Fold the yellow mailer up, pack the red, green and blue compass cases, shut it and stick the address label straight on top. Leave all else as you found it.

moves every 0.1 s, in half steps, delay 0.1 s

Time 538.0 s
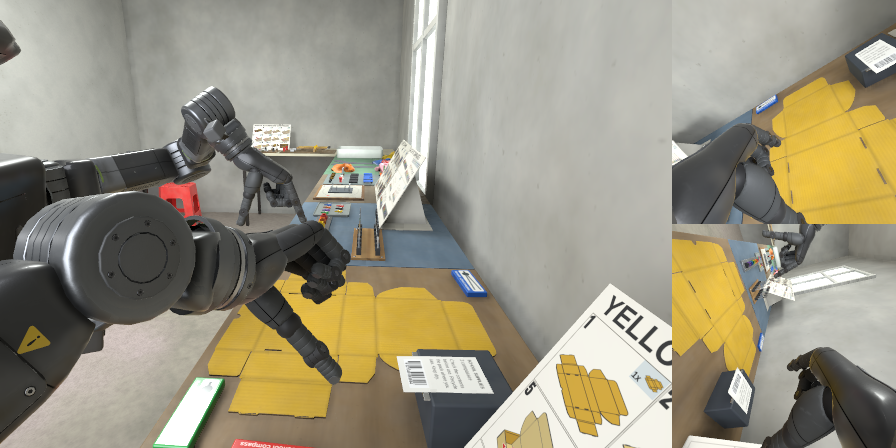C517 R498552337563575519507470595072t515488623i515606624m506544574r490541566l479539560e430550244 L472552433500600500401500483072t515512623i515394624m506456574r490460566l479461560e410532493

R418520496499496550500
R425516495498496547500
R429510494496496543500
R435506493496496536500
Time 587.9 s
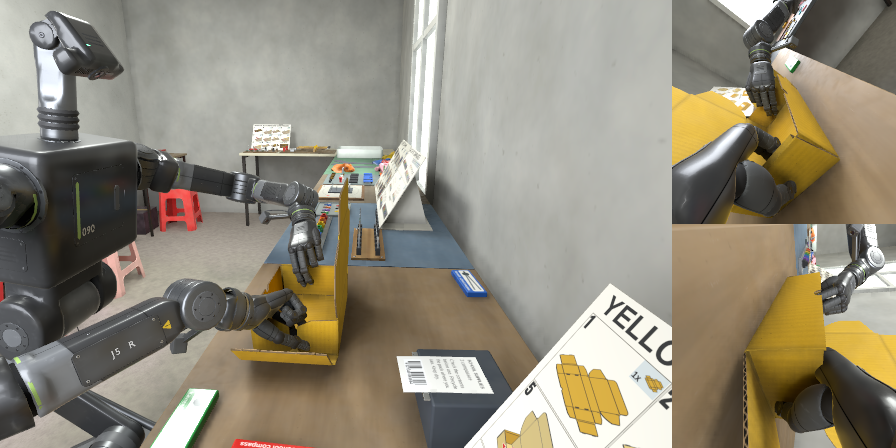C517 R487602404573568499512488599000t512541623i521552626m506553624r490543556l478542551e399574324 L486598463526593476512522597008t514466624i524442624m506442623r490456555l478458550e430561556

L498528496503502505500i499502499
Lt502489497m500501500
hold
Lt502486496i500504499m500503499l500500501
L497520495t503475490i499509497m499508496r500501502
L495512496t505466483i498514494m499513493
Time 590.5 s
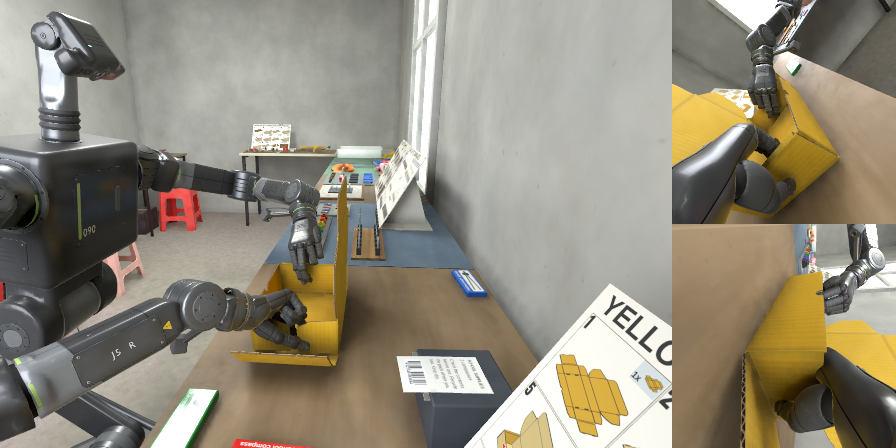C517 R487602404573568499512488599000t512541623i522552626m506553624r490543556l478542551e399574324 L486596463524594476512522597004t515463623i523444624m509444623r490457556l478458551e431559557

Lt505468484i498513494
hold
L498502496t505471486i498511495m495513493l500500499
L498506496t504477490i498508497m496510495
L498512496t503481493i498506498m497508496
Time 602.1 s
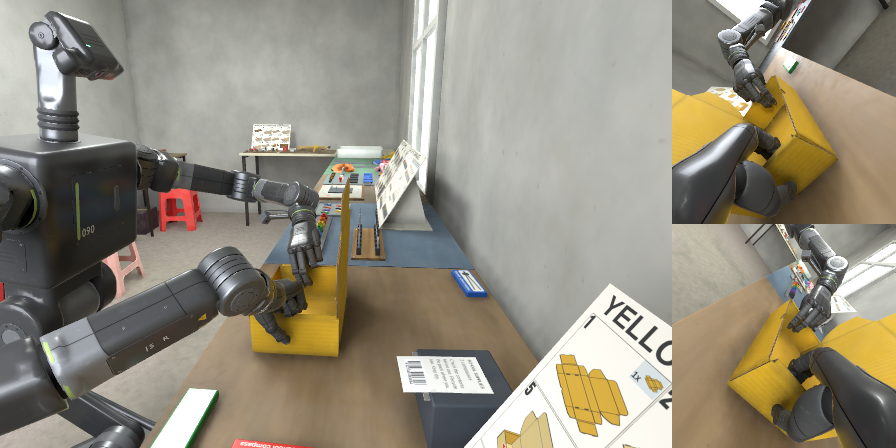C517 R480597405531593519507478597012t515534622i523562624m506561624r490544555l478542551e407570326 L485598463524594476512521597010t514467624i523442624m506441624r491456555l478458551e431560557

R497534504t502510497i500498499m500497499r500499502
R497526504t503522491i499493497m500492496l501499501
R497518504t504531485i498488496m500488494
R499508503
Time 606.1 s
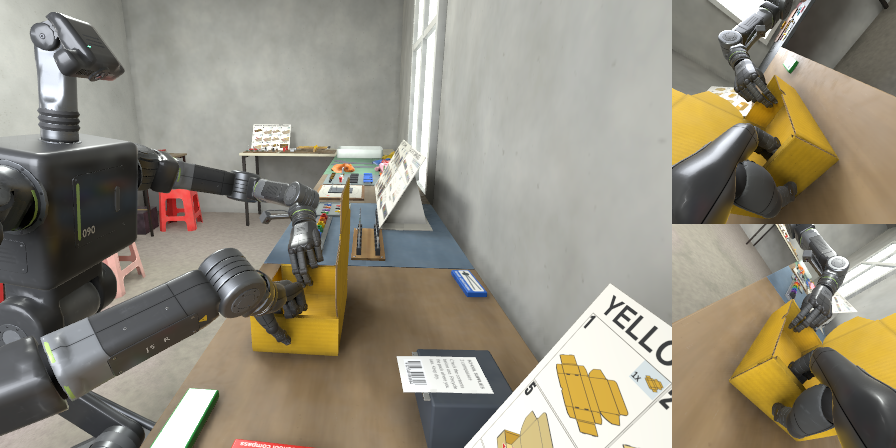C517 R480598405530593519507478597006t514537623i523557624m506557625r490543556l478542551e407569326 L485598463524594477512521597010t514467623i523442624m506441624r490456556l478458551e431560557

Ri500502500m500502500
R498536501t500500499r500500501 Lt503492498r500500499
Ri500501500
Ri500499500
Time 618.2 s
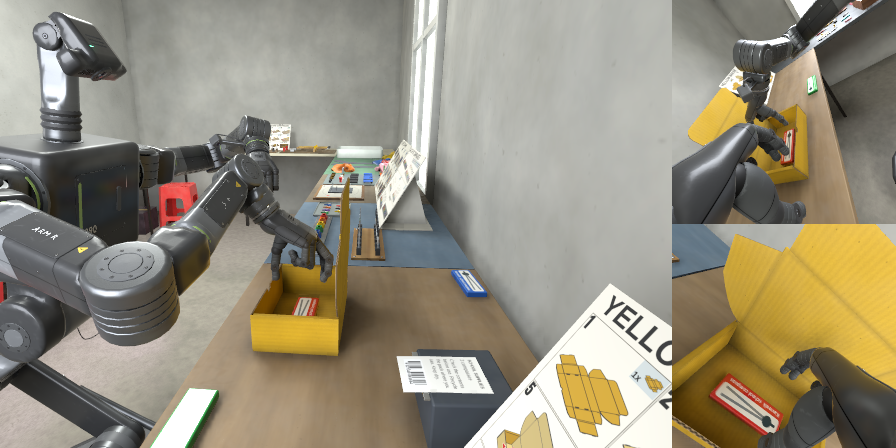C517 R483579431501600501600499501080t515499625i524594625m507595625r490541566l478539560e440554356 L454559486505598483474517595060t515491624i523416626m506416625r490460566l479461559e404538577

R431462421505438493500
R428464420505436493500
R427464418505434493500
R427464418505434493500
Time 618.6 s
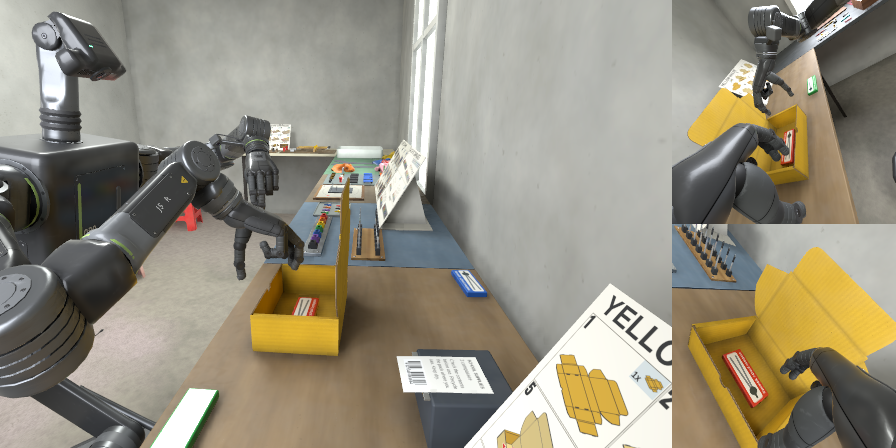C517 R469570416506600506590492542080t515499625i524594625m507595625r490541566l478539560e423552331 L454559486505598483474517595060t515491624i523416626m506416625r490460566l479461559e404538577

R428466420506436494500
R428466420506436494500
R430466419505436493500
R447472438506450494500
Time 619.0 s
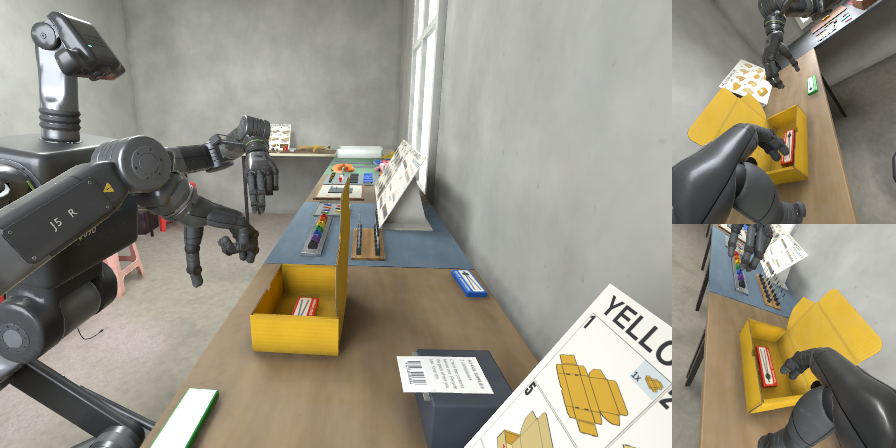C517 R453563399508599512560486579080t515499625i524594625m507595625r490541566l478539560e397548314 L454559486505598483474517595060t515491624i523416626m506416625r490460566l479461559e404538577

R473484471504474498500
R494496494
hold
hold
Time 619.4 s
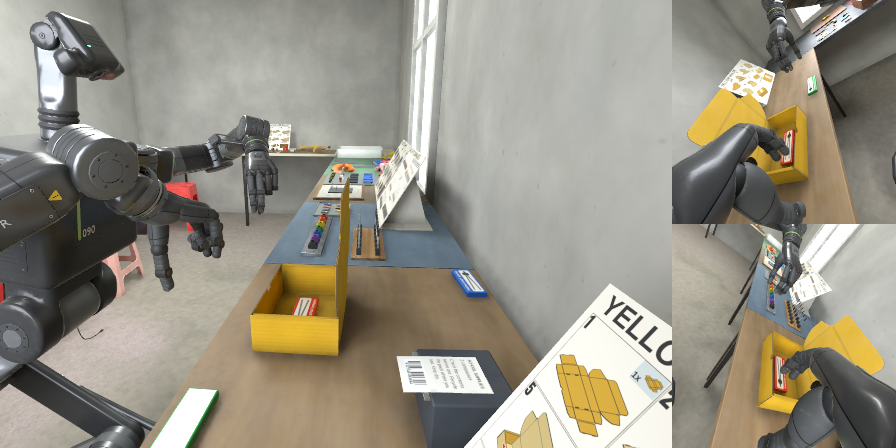C517 R446559391508598516540482590080t515499625i524594625m507595625r490541566l478539560e386545310 L454559486505599484474517595060t515491624i523416626m506416625r490460566l479461559e404538577

hold
hold
L497496499
hold
hold
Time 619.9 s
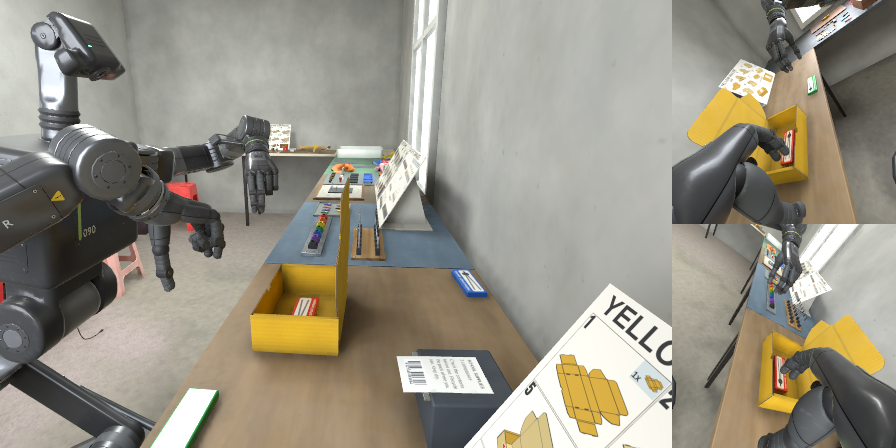C517 R446559391507598516541483590080t515499625i524594625m507595625r490541566l478539560e386545310 L454559486505599484474517595060t515491624i523416626m506416625r490460566l479461559e404538577

hold
B502503495
B507510482
B514520464
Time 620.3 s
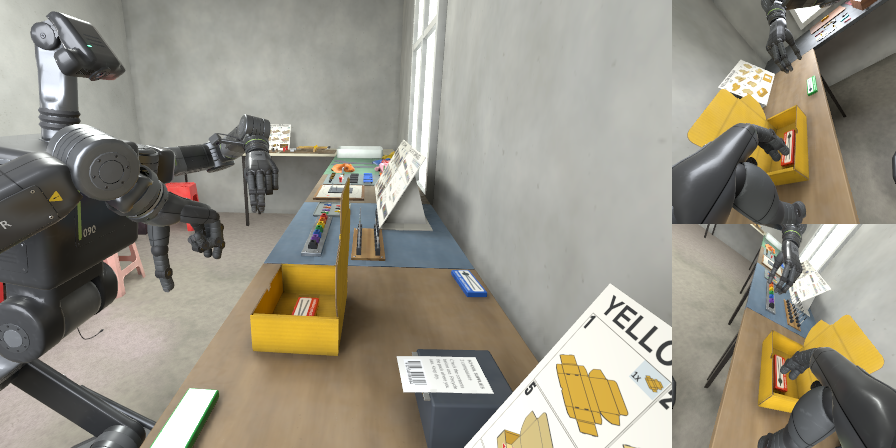C517 R446559391507598516542482589080t515499625i524594625m507595625r490541566l478539560e386545310 L454558485505599484475517595060t515491624i523416626m506416625r490460566l479461559e405538577

B520529450
B524534442
B524534441
B521529448
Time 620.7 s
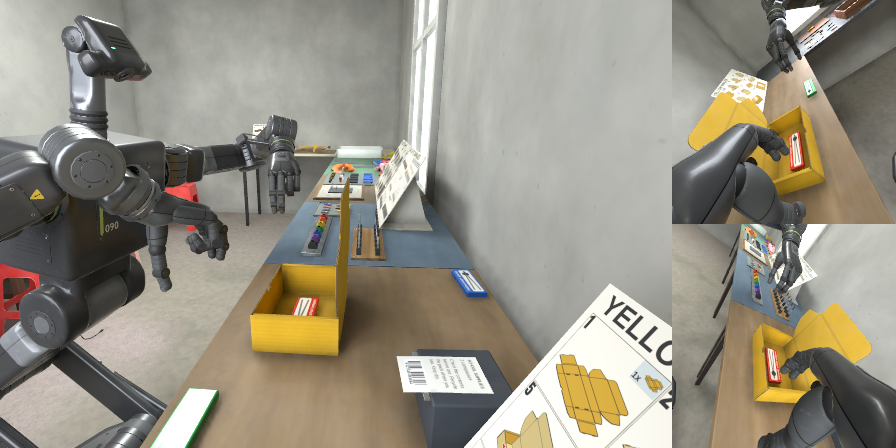C517 R447559390510599514555483582080t515499625i524594625m507595625r490541566l478539560e376545318 L470559483502598483490517598060t515491624i523416626m506416625r490460566l479461559e432538580

B516522461
B508512479
hold
hold
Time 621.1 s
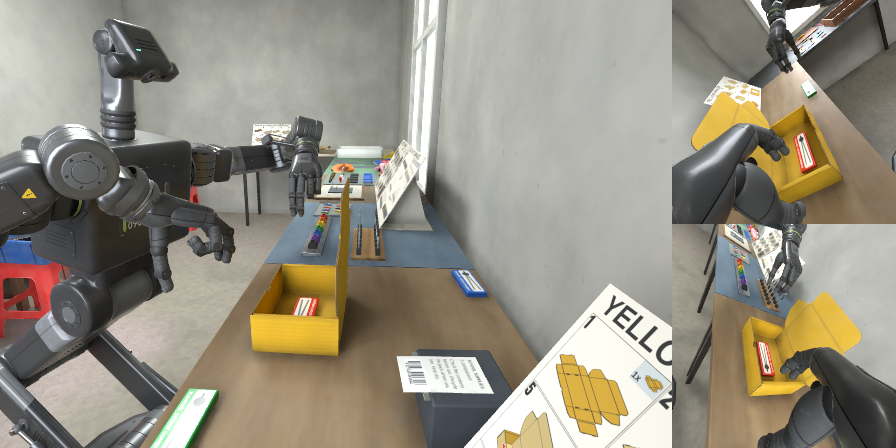C517 R449559389511599513563483576080t515499625i524594625m507595625r490541566l478539560e368545326 L480559479500599483500517599060t515491624i523416626m506416625r490460566l479461559e456538579

hold
hold
hold
hold
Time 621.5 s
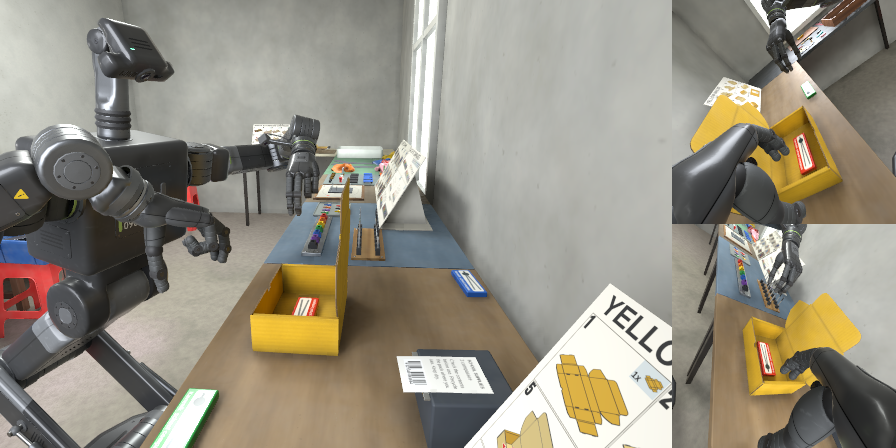C517 R448559389511598513562483576080t515499625i524594625m507595625r490541566l478539560e368545326 L479558478500599483499517599060t515491624i523416626m506416625r490460566l479461559e455538579

hold
L497498499
hold
hold
R504522478497522504500
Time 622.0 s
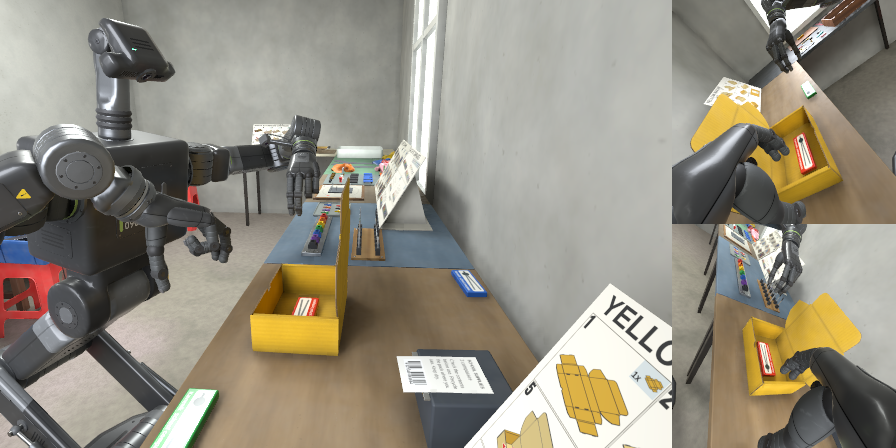C517 R448559389511598513562483576080t515499625i524594625m507595625r490541566l478539560e368545326 L479558478500599483499517599060t515491624i523416626m506416625r490460566l479461559e455538579

R509546457497544506500
R509556445498552508500
R508554446498552508500
R508556446496554509500
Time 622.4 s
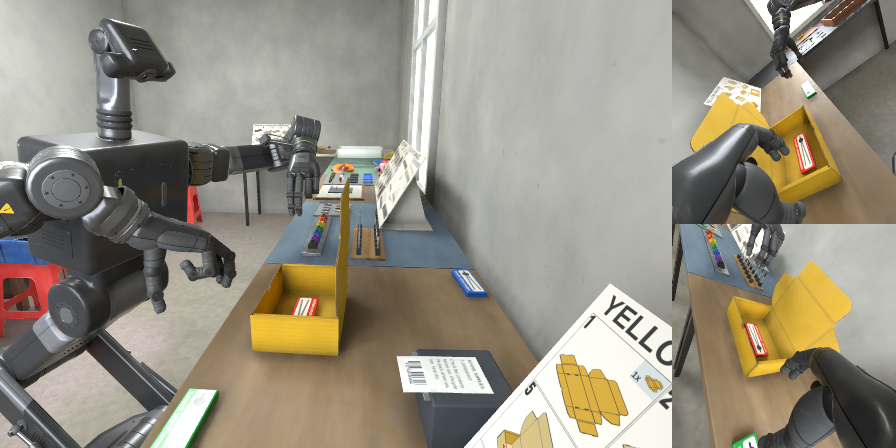C517 R449567381509599509580487559080t515499625i524594625m507595625r490541566l478539560e361543326 L479559478500599483499517599060t515491624i523416626m506416625r490460566l479461559e455538579

R508556446496554509500
R504558448496554509500
R501558450495554507500
R495560453493552508500
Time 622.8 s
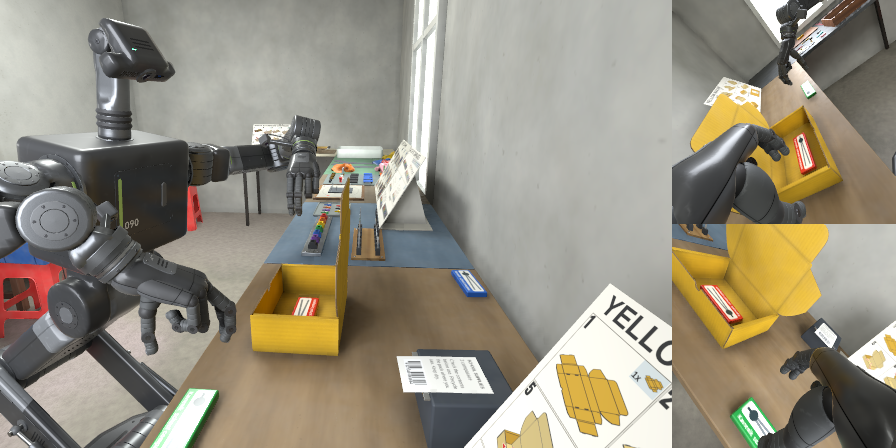C517 R450579370505600504597494523080t515499625i524594625m507595625r490541566l478539560e355542327 L479559478500599483499517599060t515491624i523416626m506416625r490460566l479461559e455538579

R493558456496550509500
R495536473497532506500
R500512491498512501500
hold
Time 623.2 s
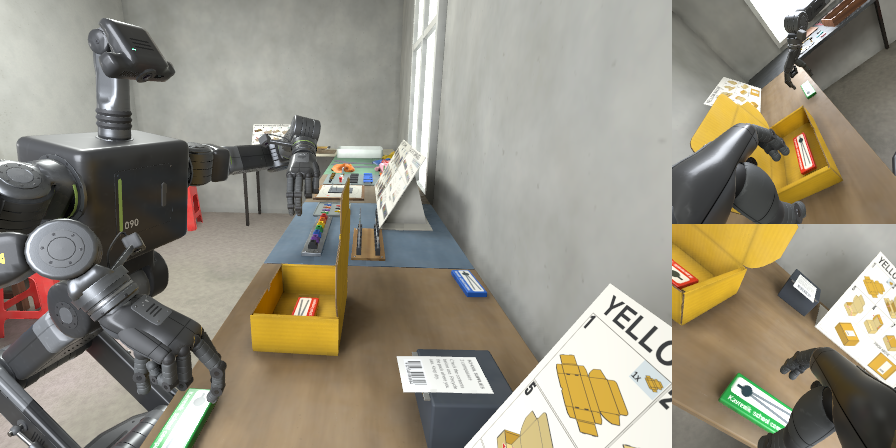C517 R449591361500600501600500491080t515499625i524594625m507595625r490541566l478539560e354543327 L479559478500599483499517599060t515491624i523416626m506416625r490460566l479461559e455538579

hold
R498498501
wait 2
L501500502
hold
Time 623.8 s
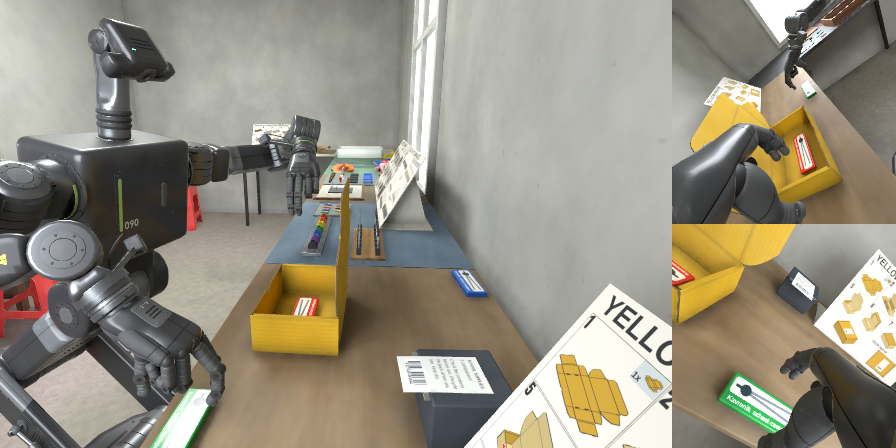C517 R449591361500600500600500490080t515499625i524594625m507595625r490541566l478539560e354543327 L479559478500599483499517599060t515491624i523416626m506416625r490460566l479461559e455538579

hold
hold
R500522500t500504500i500495500m500495500
R500548500
R500560500i500495500m500495500
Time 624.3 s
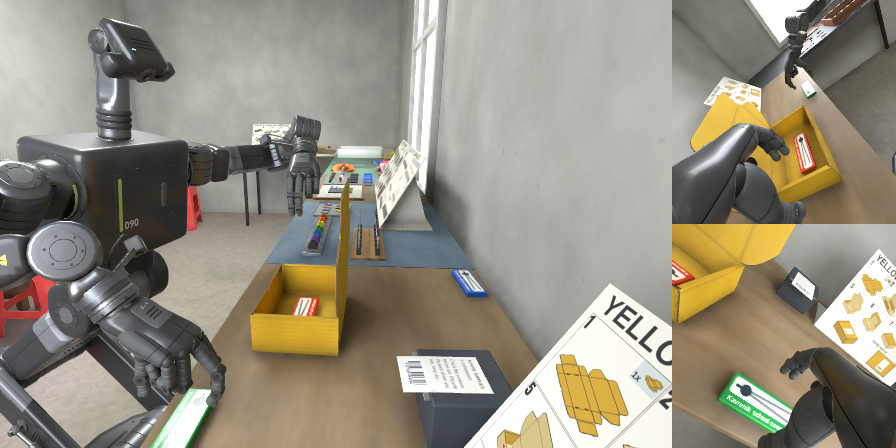C517 R449592361501600500600499490079t515500625i524593625m507594625r490541566l478539560e354543327 L479559479500599483499517599060t515491624i523416626m506416625r490460566l479461559e455538579

R500554500t500503500i500495500m500495500
R500532500t500503500i500495500m500495500
Rt500503500i500495500m500495500
Rt500503500i500495500m500495500
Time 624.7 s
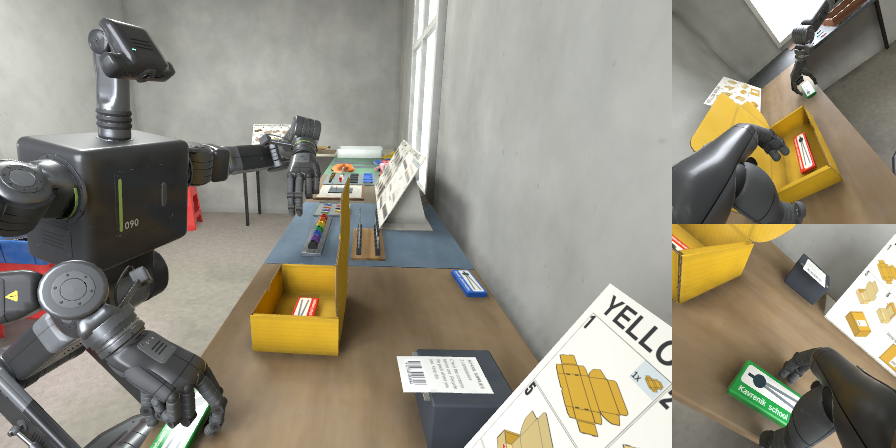C517 R450603361500600500600500490067t515504625i524586625m507587625r490541566l478539560e355546327 L479559478500599483499517599060t515491624i523416626m506416625r490460566l479461559e455538579

Rt500503500i500495500m500495500
Rt500503500i500495500m500495500
Rt500504500i500495500m500495500
Ri500495500m500495500
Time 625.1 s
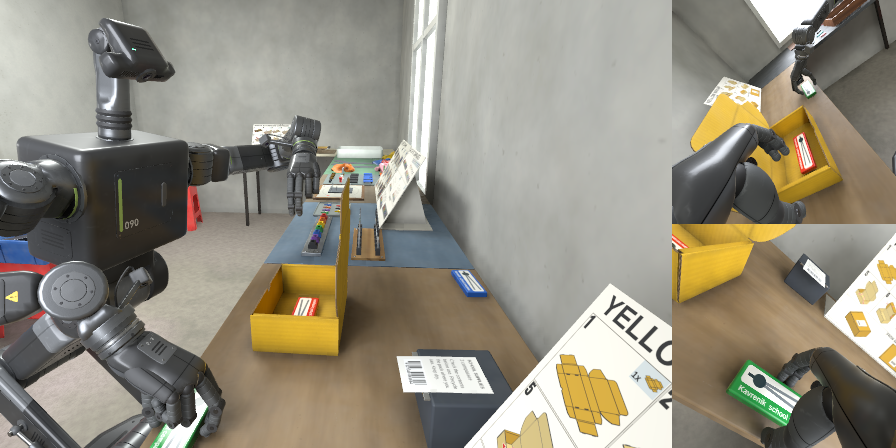C517 R450603361500600500600500490057t515508625i524579625m507580625r490541566l478539560e355546327 L479559479500599483499517599060t515491624i523416626m506416625r490460566l479461559e455538579

Rt500504500i500495500m500495500
Rt500504500i500494500m500495500
Rt500504500i500494500m500495500
Rt499500500i500499500m500495500
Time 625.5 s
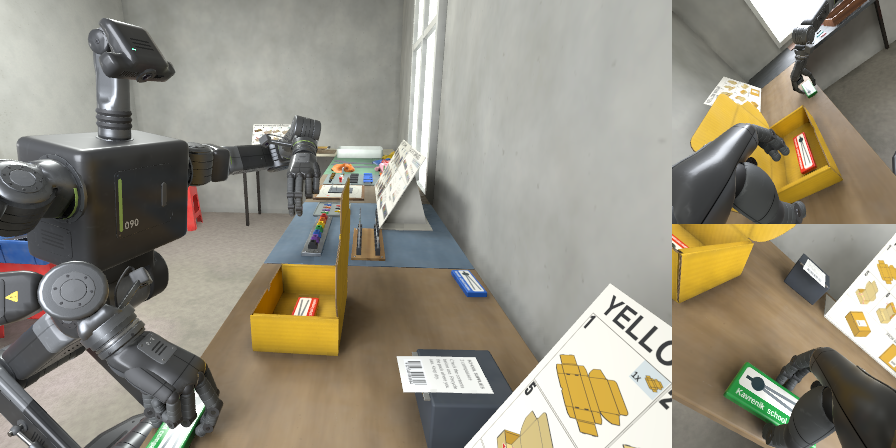C517 R450603361500600500600500490047t515512625i524573626m506574625r490541566l478539560e355546327 L479559479500599483499517599060t515491624i523416626m506416625r490460566l479461559e455538579

Rt500501500i499498500m500499500
R501500502t500510499i499495499m500497499r500500499l501500499
Rt501520497i499491498m500493497r500500497l501500497
Rt502526495i499488497m499490496
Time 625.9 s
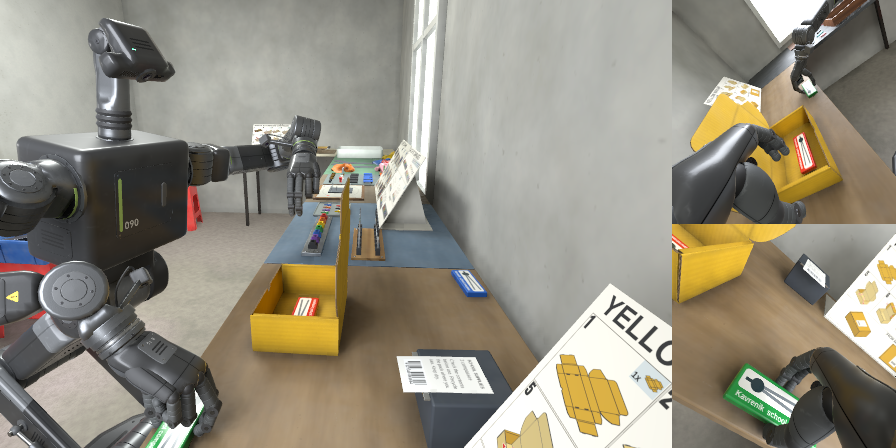C517 R450603361500600500600500490044t515512625i524571626m507572625r490541566l479539559e355546327 L479559479500599483499517599060t515491624i523416626m506416625r490460566l479461559e455538579

Rr500500497l501500497
Rt502525495i499486497m499488496r500500497l501501497
hold
R500472500r500500497l500500498
R500422500i498486497l500500498
